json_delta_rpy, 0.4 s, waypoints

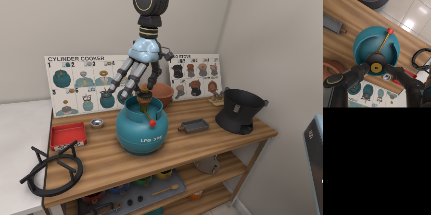R 701 2 272, 1 1 -100, 15 99 1, 36, tips 0 -31 176, 30 123 159, 0 29 178, -30 123 158. Camera 363 493 552, 39 -76 -52, -85 -52 11

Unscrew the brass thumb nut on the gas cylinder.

{"arm": {"position": {"x": 0.2, "y": -0.6, "z": 0.5}, "rotation": {"roll": 0.0, "pitch": 0.4, "yaw": -44.2}, "thumb": {"thumb_x": 0.0, "thumb_y": 0.4, "thumb_z": -0.1}, "index": {"index_x": 0.0, "index_y": 1.4, "index_z": -0.7}, "middle": {"middle_x": 0.0, "middle_y": -0.2, "middle_z": -0.4}, "ring": {"ring_x": 0.0, "ring_y": 1.7, "ring_z": -1.6}}}
